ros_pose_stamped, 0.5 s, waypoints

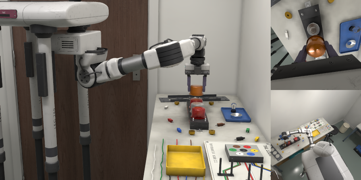R 630 308 973, 1 -1 -100, 97 23 0, 57. Base. Camera 906 -1405 1389, -31 92 -24, 95 32 0
pose: {position: {x: 0.6302, y: 0.3077, z: 0.9733}, orientation: {x: 0.621, y: 0.784, z: -0.002, w: 0.006}}
gripper: {position: 0.0574}
base: {forward: 0.0000, left: 0.0000, turn_left: 0.000}

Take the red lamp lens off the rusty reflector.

pose: {position: {x: 0.6239, y: 0.3324, z: 0.9795}, orientation: {x: 0.621, y: 0.784, z: 0.000, w: 0.003}}
gripper: {position: 0.0527}
